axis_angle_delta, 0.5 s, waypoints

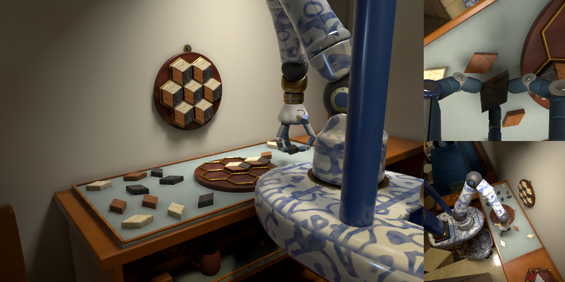R 366 -172 66, 1 0 -100, 84 54 0, 38, tips 0 -27 133, 23 14 133, -23 14 132. Base. Camera -343 622 374, 79 -55 -25, -58 -82 -3

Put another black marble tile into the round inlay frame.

position: -2.1 10.4 -0.6; rotation: 0.00 0.01 1.00 23.4; gripper: 2.3; thumb: 0.0 0.4 -0.2; index: -0.4 -0.4 -0.2; middle: 0.4 -0.3 -0.2
base: 0.0 0.0 0.0
